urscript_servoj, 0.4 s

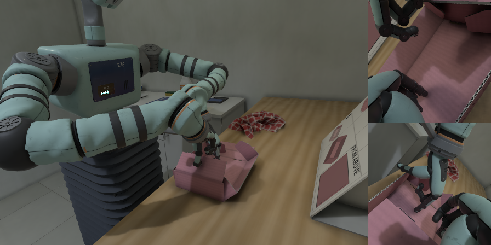R joints 66 46 -56 94 114 -69 -18, 492 -52 77, 0 6 -100, 4 100 6, 30, tips 13 10 91, 13 68 92, 6 37 63. L joints 73 39 -75 110 80 -99 111, 442 44 23, -25 5 -97, -96 12 25, 72, tips -1 24 94, 10 -84 105, 5 -37 63. Torso joints 230. Base. Camera 746 -498 376, -54 77 -34, 83 55 -8
servoj([1.1544, 0.8031, -0.9780, 1.6399, 1.9983, -1.2119, -0.3122]) # right
rq_move(161) # right
set_thumb([0.013, 0.010, 0.091]) # right
set_index([0.013, 0.068, 0.092]) # right
set_middle([0.006, 0.037, 0.063]) # right
servoj([1.2816, 0.6836, -1.3016, 1.9252, 1.3938, -1.7327, 1.9338]) # left
rq_move(28) # left
set_thumb([-0.001, 0.024, 0.094]) # left
set_index([0.010, -0.084, 0.105]) # left
set_middle([0.005, -0.037, 0.063]) # left
set_torso([0.230])
set_base([0.000, 0.000, 0.0000])

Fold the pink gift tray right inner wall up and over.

servoj([1.1757, 0.7289, -1.0381, 1.5918, 1.9140, -1.2104, -0.2668]) # right
rq_move(162) # right
set_thumb([0.013, 0.010, 0.090]) # right
set_index([0.013, 0.069, 0.091]) # right
servoj([1.2716, 0.6824, -1.3004, 1.9014, 1.4085, -1.7125, 1.8881]) # left
rq_move(24) # left
set_thumb([-0.001, 0.023, 0.094]) # left
set_index([0.011, -0.087, 0.104]) # left
set_middle([0.005, -0.036, 0.062]) # left
set_base([0.000, 0.000, 0.0001])
